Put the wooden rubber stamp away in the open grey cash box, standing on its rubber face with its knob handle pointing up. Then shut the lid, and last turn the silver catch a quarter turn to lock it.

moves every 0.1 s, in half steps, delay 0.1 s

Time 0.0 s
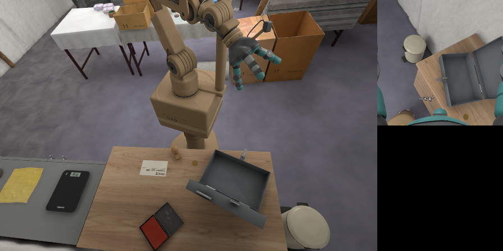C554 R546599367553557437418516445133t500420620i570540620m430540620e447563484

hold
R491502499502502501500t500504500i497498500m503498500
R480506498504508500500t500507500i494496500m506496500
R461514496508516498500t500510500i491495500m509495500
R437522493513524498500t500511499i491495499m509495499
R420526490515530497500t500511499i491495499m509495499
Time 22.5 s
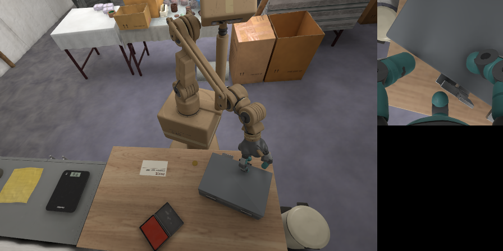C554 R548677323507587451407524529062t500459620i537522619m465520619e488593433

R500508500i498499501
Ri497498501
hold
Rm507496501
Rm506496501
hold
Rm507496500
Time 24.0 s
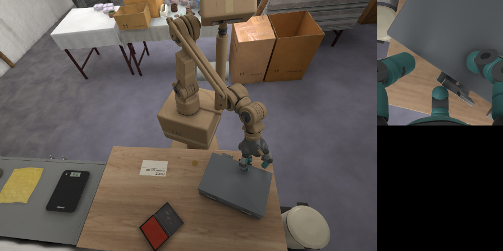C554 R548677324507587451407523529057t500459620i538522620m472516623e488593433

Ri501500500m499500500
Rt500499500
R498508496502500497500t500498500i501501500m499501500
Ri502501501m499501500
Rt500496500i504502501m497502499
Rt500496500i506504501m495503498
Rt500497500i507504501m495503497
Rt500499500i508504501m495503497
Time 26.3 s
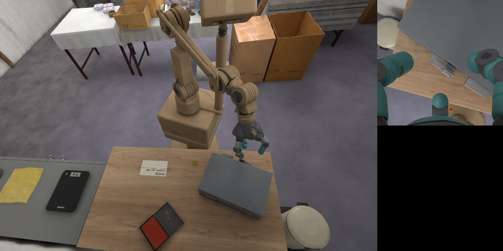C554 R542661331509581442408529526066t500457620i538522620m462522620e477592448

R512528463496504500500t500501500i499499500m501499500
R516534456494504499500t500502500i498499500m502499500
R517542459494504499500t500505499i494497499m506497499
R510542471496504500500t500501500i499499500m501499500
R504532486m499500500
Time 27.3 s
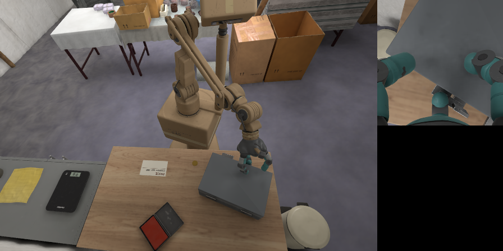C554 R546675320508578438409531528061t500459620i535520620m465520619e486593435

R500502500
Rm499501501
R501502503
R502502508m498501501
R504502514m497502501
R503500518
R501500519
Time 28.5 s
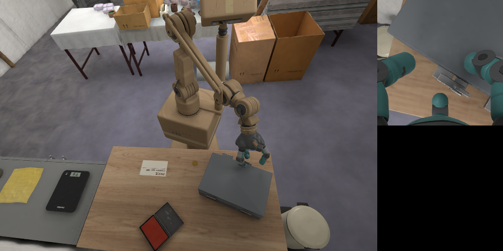C554 R545675327508578438409532528063t500459620i535520620m463522620e483592440

R488498512
R493498508
R496500502
hold
hold
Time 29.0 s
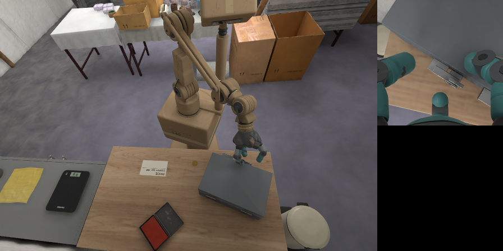C554 R544675329508578438409532528062t500459620i535520620m464521620e481592442

hold
R505496496
R510492487
R511490477
R512492468
R508496463
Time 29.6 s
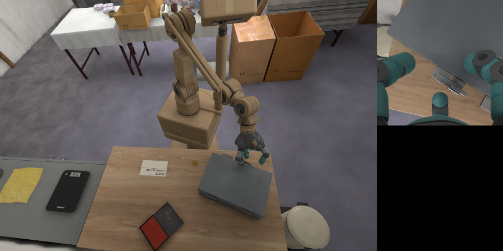C554 R545674325508578438409531528062t500459620i535520620m464521620e483592440

R501502466
R497508477
R498510492
R501508498
R500508500m499501500
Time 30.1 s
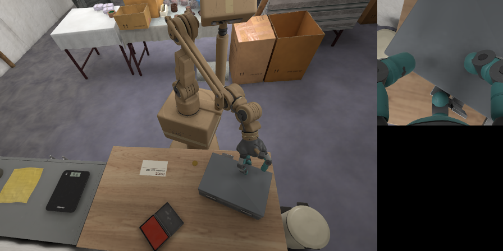C554 R546675320508578438409531528060t500459620i535520620m466520619e486593435

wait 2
Rm496502501
Rm495503501
hold
R503504499
R502504504m494503502
R503504506m494504502
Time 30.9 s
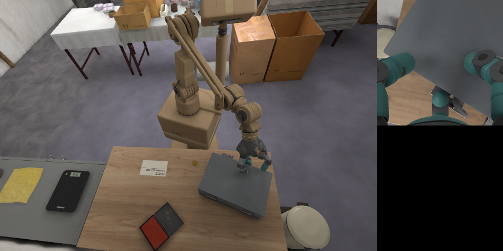C554 R546675320507578438409531528059t500459620i535520620m467519619e486593435

R505504512m493504502
R503502518m492505502
R501500522m491505503
R498500524m491505502
R494500522
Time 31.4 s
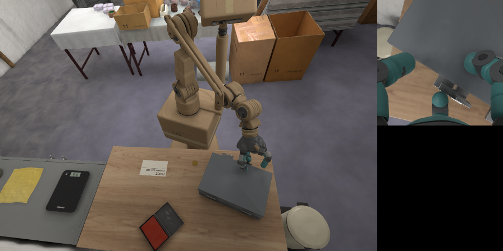C554 R546675324508578438409531528063t500459620i535520620m462522620e485592438

R490500522m499501500
R488498521m503498499
R489498515m505497499
R492500509
R495500504
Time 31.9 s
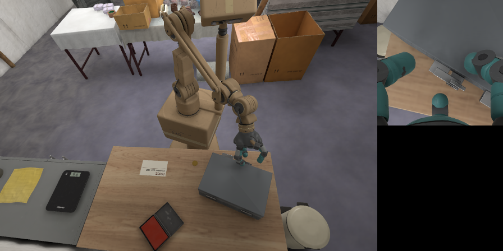C554 R544675329508578438409532528062t500459620i535520620m463521620e482592442

hold
hold
hold
R506496497504498498500
R512492491506496497500
R515492479512492495500
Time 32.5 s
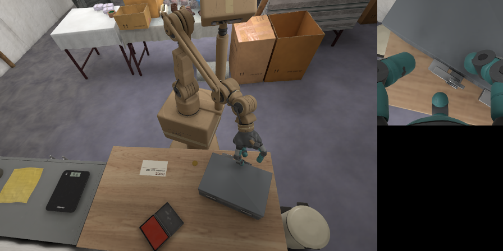C554 R544675329509578438409532528062t500459620i535520620m464521620e482592442

R515492467516490493500
R507498460517488491500
R500504461515488490500
R497510470510492494500
R497514482505496499500
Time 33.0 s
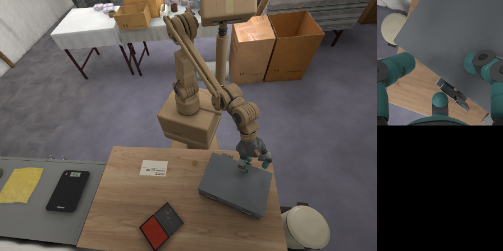C554 R547675319520585451409535524062t500459620i535520620m464521620e486593433

R500514493
R498512499
R498514499498500499500
R498516499m498501501
Rm497502501
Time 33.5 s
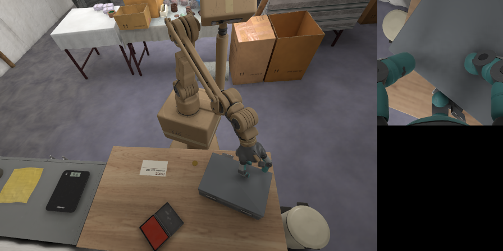C554 R547676318520585452409534522060t500459620i536521619m467519619e487593432

Ri500500501
R499514497m495503502
Rm494503502
Rm494504502
R500516500495500501500m493504502
R502518501488500505500m492504502
R501518498i500500501
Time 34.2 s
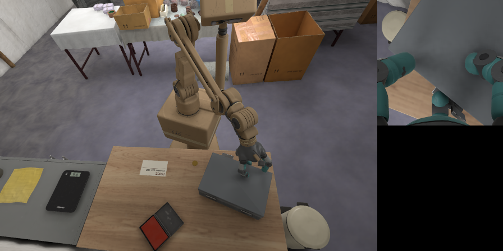C554 R547676319519584449408533521059t500459620i537521620m469518618e486593433

Rm489507504
Rm487507504
Rm486508504
Rt500499499m484509503
R501516494502500497500t500496499i503502500m480512502
R504516498509498493500t500493500i506504500m475514502
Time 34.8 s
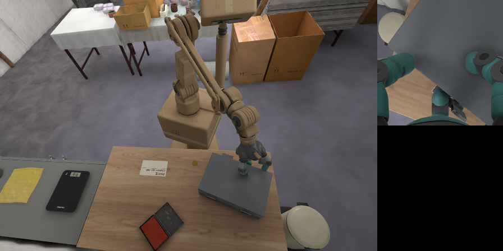C554 R547676319518584449408532521058t500459620i537521620m470518618e486593433

R506516501510498492500i507504500m474515501
R508516502509496493500i507504501m473515501
Ri506504501m474515500
Rm474515500
Rm474515499
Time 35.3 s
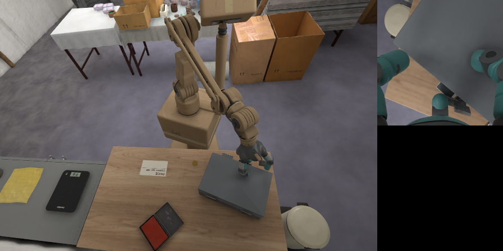C554 R548676320522587456408534522072t500452620i542524619m463522618e487593432

Rm474515499
Rm473515499
Ri503502501m473515499
hold
Rm473516500
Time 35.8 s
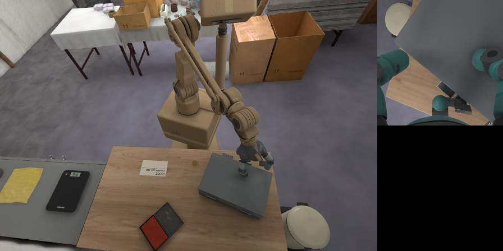C554 R548676320522588457409534522075t500452620i543525619m460523618e487593431

Ri502501501
Rm473516500
R499516495i501500501
R498512496494502499500
R499510497491502499500i498499500
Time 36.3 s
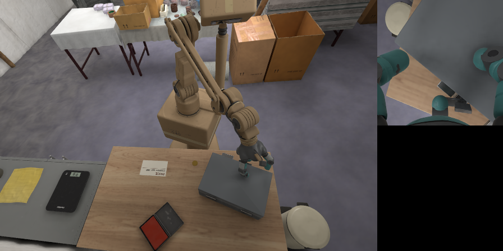C554 R548675320522588457409534523077t500452620i545526620m459524619e487593432

R500508500488500500500
R498510503i497499499
R497512505
R496514507m479512497
R496516511m482511498
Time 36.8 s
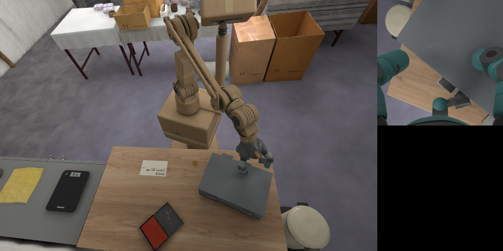C554 R547674322521587455409534523080t500452620i542525620m453527620e486593434

R495516516493500500500m484510498
R492510518m492504499
R487498518m502499500
R490492513500500500500m508496501
R494488506503500499500m511494501
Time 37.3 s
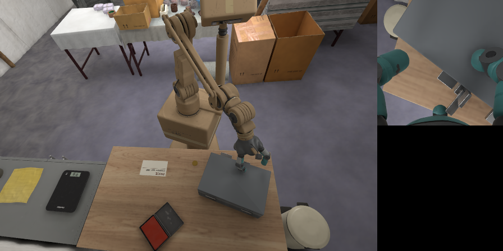C554 R545676326521586453409534522090t500452620i542524620m440535620e483592438

R498488503m513492500
R497492501501498498500m514492500
Rm514492499
R498500499500500500500m511494499
Rm505497500
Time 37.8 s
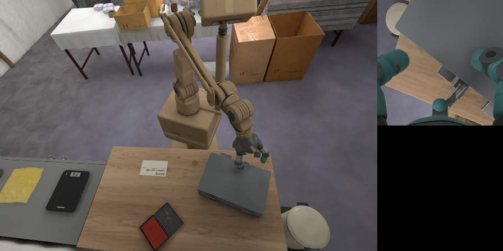C554 R545674326522586455409535522079t500452620i542524620m454526620e482592439

Rt500501500m501500500
R495498504497502501500t500504500i497498500m502499500
R488498509492506502500t500505500i496497500m504498500
R477498516487512506500t500505500
R466498522483518509500t500504500i495497500m504498500
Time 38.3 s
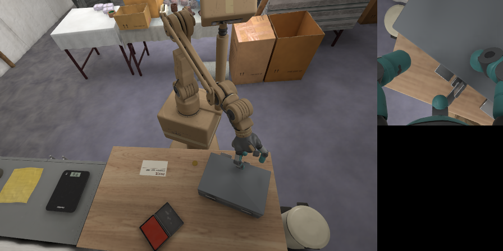C554 R543673328519585451409535524070t500455620i540523620m461523620e481592443

R458498524479522508500t500505499i494497499m505497499
R455500525479522508500t500501500i499499500m501499500
R459508518484514507500t500503499i497498499m503498499
R460520505493506505500t500499500i501500500m500500501
R464522490
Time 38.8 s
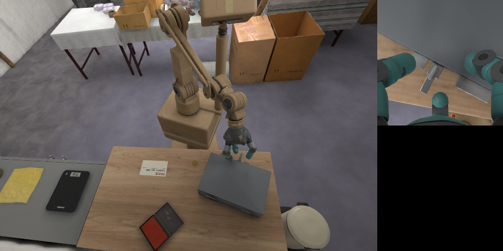C554 R532674333505577436411533532060t500460619i535520619m465520619e476592450

R474514478
R484506477
R490502482
R496498491
R499496497
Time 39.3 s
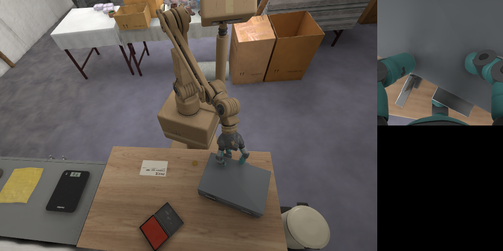C554 R526677328504577436411532533062t500459619i536521619m464521620e478591448

R500492500
R498486499
R499474497
R498460496m501500499
R495450493
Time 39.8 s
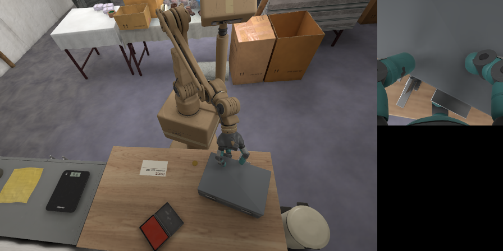C554 R526673328504577436411532533063t500459619i536521619m463521620e476592450

R494444487
R493444484
R491444481m502499499
R490448478
R489450475
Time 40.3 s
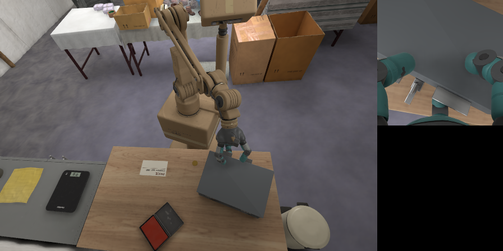C554 R525660324504577436411532533063t500459619i536521619m463521620e475592452

R490458478m502499499
R491470483m503499499
R494484490
hold
hold
